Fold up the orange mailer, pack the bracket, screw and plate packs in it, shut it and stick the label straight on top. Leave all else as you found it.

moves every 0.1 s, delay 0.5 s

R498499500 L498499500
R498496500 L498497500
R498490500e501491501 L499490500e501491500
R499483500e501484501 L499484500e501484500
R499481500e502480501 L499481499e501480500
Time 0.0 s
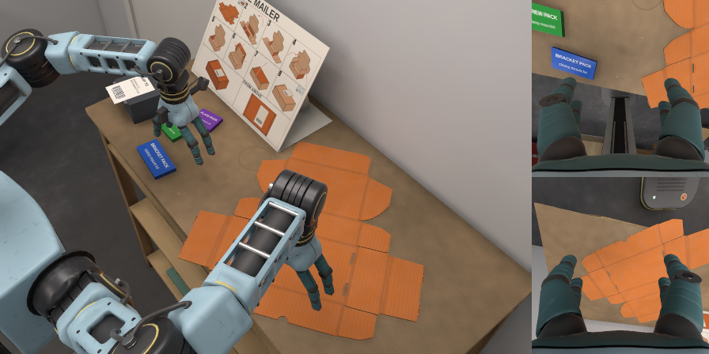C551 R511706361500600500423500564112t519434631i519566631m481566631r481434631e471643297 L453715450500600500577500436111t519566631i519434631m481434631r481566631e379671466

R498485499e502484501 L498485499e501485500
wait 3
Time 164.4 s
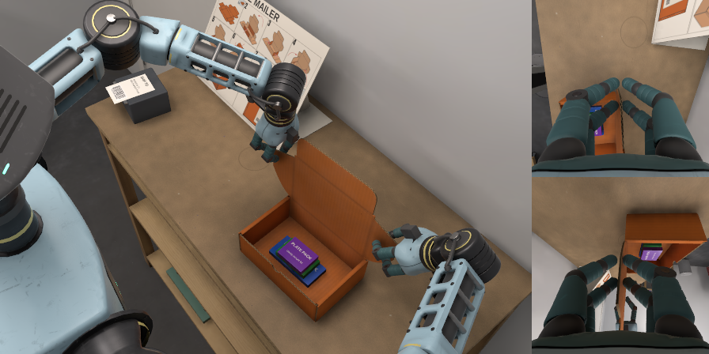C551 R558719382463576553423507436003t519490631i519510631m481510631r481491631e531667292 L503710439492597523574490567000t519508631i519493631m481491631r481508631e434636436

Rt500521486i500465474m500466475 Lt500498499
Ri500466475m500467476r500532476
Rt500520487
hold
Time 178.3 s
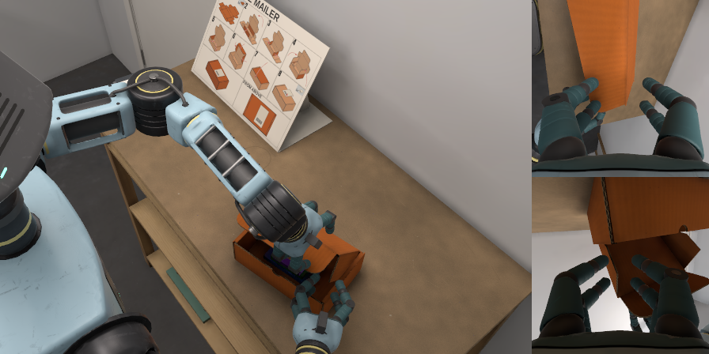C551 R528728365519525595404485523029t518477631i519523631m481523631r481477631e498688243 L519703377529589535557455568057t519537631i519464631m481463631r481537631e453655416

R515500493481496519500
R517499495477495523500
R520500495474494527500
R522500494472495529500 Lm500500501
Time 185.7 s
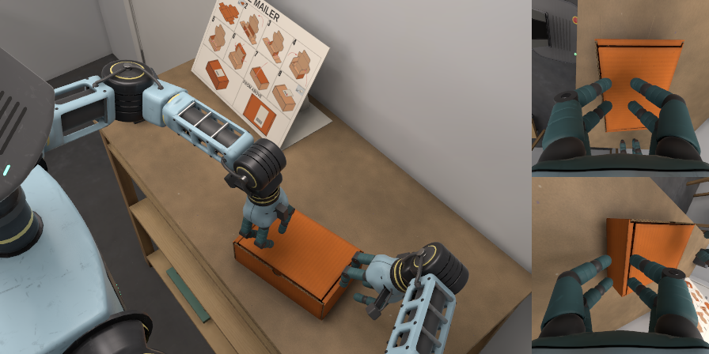C551 R544731371456584531426446540021t518482631i519519631m481517631r481482631e529675289 L496721398508599507561489578023t519521630i519481630m481480630r481519630e427665440

R496487506505469483500t500499502i500502502m500502502r500498502 L452493552505504497500
R497487506505469483500t500504499i500492498m500493498r500508498 L455496556505506496500
R497487506505469482500t500497501i500505502m500505502r500495502 L458498559506507496500
R496487506505469482500t500498501m500504502 L459499560506508495500
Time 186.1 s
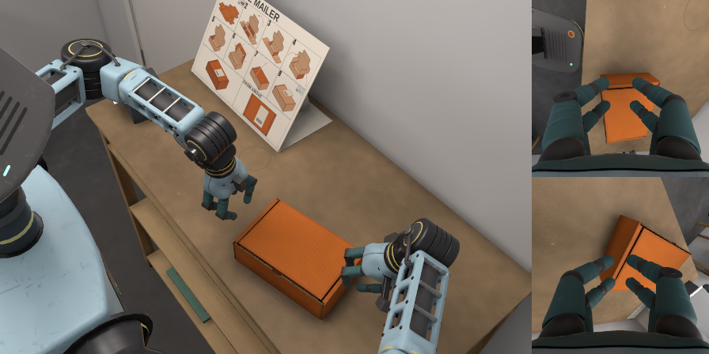C551 R543727374466591521407464503009t518487630i519512630m481512629r481488630e530672292 L476716415513598514560481577029t519523631i519477631m481477631r481522631e405661450

R496487505505469482500 L459500559506508495500
R496488505505469483500 L458499559506508495500
R497487505505469483500 L458499558506508495500
R497488504505470484500 L459499559506508495500
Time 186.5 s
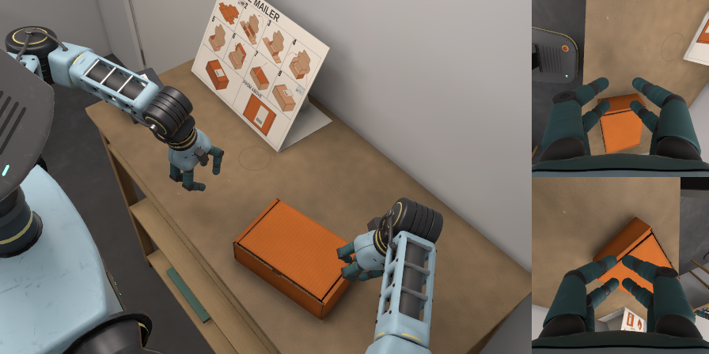C551 R542723376478596517407484467003t518489630i519508629m481509629r481492629e531669293 L461714433519596518564474572030t519523631i519477631m481477631r481522631e379657450

R498491503504479488500 L459500559506508495500
L458501558506507495500
L454503553508506492500e467489470
R500500499500499500500 L449507548509506489500e468491467
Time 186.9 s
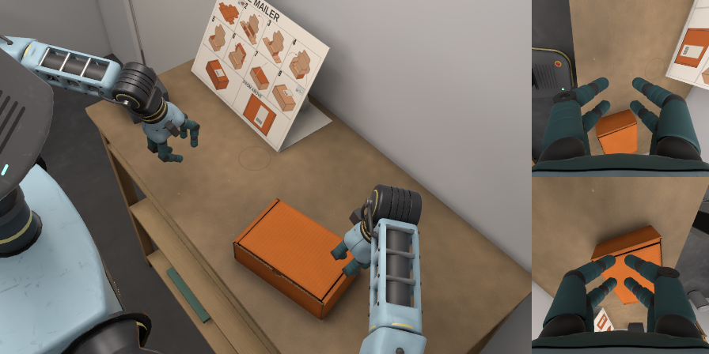C551 R542719378490598517421502439011t518486631i519514631m481513631r481487631e532666293 L449714450525594521568467565030t519523631i519477631m481477631r481522631e357651442

L445510544510505486500e469492465
L443511542510505485500e475495469
L442511542511504485500e481502474
L441511543512504485500e483517477
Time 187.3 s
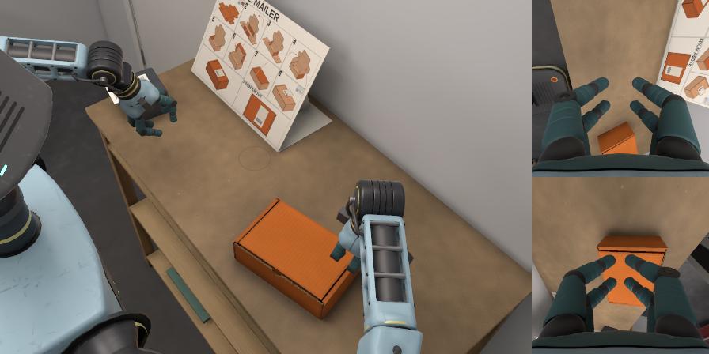C551 R541717379498598520438514423011t518486631i519514631m481513631r481487631e532665292 L435715470533591524571459557030t519523631i519477631m481477631r481522631e345646432

L441512544512503485500
L441512544512504485500
L443512542511504485500
L447512538511505485500
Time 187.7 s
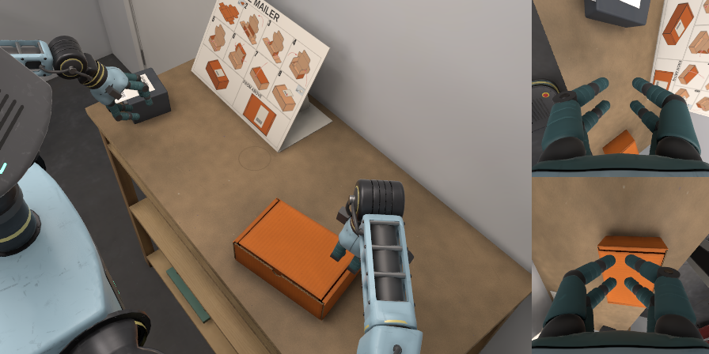C551 R541717379498598519438514423011t518486631i519514631m481513631r481487631e532665292 L418718485549582530567443548030t519523631i519477631m481477631r481523631e336645421

L464508526508503489500
hold
L494500504
L499498500
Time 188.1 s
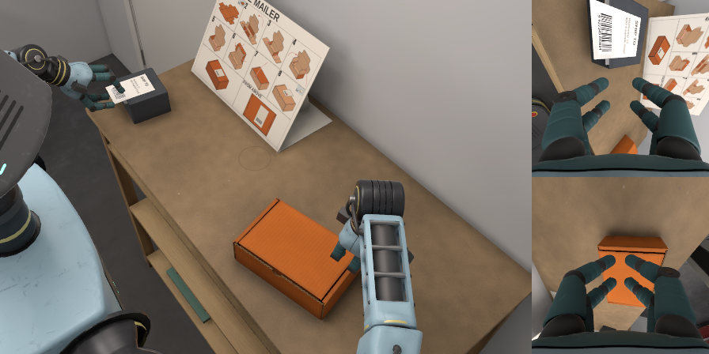C551 R541717379498598519438514423011t518486631i519514631m481513631r481487631e532665293 L398722500563568537557427537030t519523631i519477631m481477631r481523631e332657415

hold
hold
R499499499
hold
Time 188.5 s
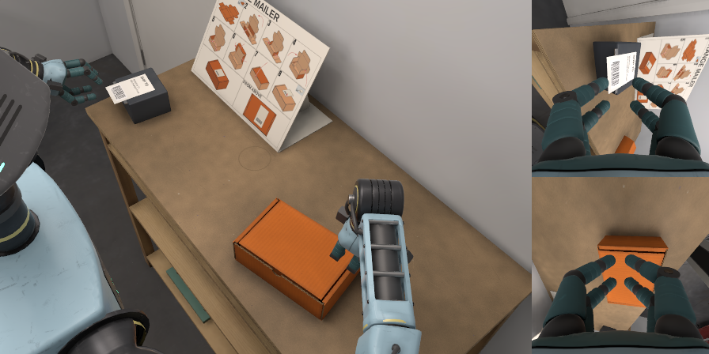C551 R541717379498598519438514423011t518486631i519514631m481513631r481487631e532665292 L387725509572557540549418529030t519523631i519477631m481477631r481523631e334666416

R500499497 L501499498
hold
hold
L500498498
